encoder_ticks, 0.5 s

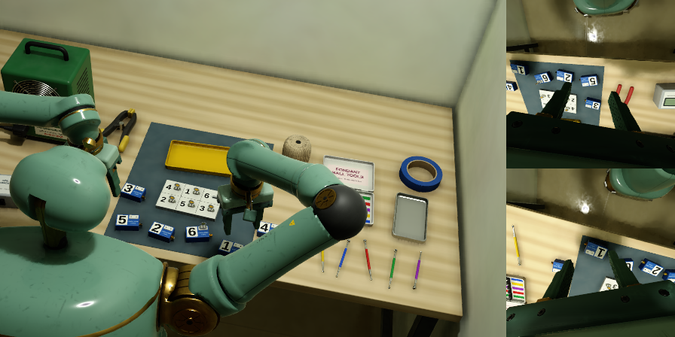R joints 5 132 13 130 144 -76 40, 406 -314 134, 0 0 -100, -38 92 0, 56. L joints 130 19 -86 111 -99 101 -135, 419 -4 195, 3 -15 -99, 29 95 -14, 60. Torso joints 179. Camera -572 -311 1310, 70 -1 -71, 7 -99 9
2106,3545,2196,3528,3681,1187,2508,56,3524,2265,1068,3306,922,3199,508,60,179

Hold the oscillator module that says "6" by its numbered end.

1854,3577,2479,3427,3678,1120,2113,56,3360,2210,1053,3308,786,2898,275,60,179
